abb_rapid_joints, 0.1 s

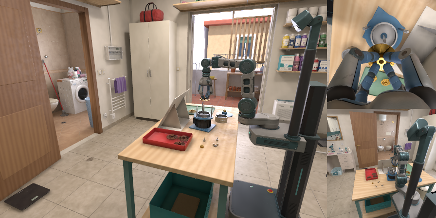R joints -25 38 -1 95 0 86 10, 523 0 249, 0 0 -100, 92 -39 0, 19, tips 0 -20 156, 19 0 157, 0 18 156, -19 0 157. Torso joints 580. Base. Camera 291 1434 585, 36 -88 -29, -93 -38 -1
MoveAbsJ [-25.3,38.0,-0.8,94.9,0.3,85.7,9.9], vmax, fine, tool0;
g_MoveTo 19.1;
Set_thumb [0.0,-19.9,156.4];
Set_index [19.3,0.0,156.6];
Set_middle [0.0,18.2,156.5];
Set_ring [-18.7,0.0,156.5];
Set_torso [580.4];
Set_base [0.0,0.0,0.0];

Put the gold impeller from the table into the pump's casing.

MoveAbsJ [-28.9,38.5,-1.4,98.1,-1.4,83.2,17.3], vmax, fine, tool0;
g_MoveTo 4.5;
Set_thumb [0.0,-13.7,153.7];
Set_index [7.5,0.0,151.3];
Set_middle [0.0,8.1,151.4];
Set_ring [-8.8,0.0,151.6];
Set_base [-0.1,0.0,0.0];
